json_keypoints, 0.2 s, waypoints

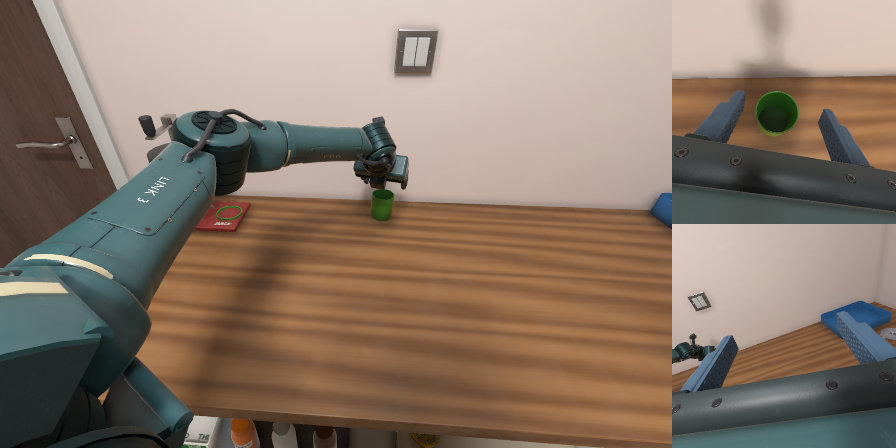R 368 -262 478, 97 24 -7, 24 -97 1, 110. L 746 344 110, 69 19 -70, 26 -96 0, 82. Base. Head 34 34. Camera 102 50 459, 68 47 -56, 57 -82 0
{"right": {"points": [251.4, -291.2, 486.7, 351.6, -198.9, 477.9, 383.4, -325.0, 478.8]}, "left": {"points": [663.2, 321.5, 194.0, 759.2, 294.6, 109.8, 732.3, 393.3, 109.8]}, "base": [0.0, 0.0, 0.000], "head": [0.601, 0.600]}

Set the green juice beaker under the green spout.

{"left": {"points": [667.5, 324.1, 178.2, 763.1, 297.6, 93.5, 735.3, 396.1, 93.2]}, "base": [-0.1, 0.1, 0.000]}
